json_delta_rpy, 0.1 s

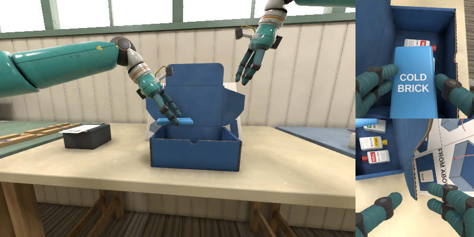R 645 -171 1055, 26 27 -93, 96 -12 24, 32, tips 0 -25 145, 12 24 147, -12 24 147. L 574 54 933, 12 -60 -79, -99 -8 -8, 50, tips 0 34 146, 12 -29 146, -12 -36 147. Base. Camera 192 9 997, 98 9 -17, 9 -100 0

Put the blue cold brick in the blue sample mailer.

{"right": {"grip": 0.26}, "left": {"position": {"x": 2.9, "y": -16.3, "z": -2.5}, "rotation": {"roll": 0.3, "pitch": -0.1, "yaw": -1.8}, "grip": 0.27}}
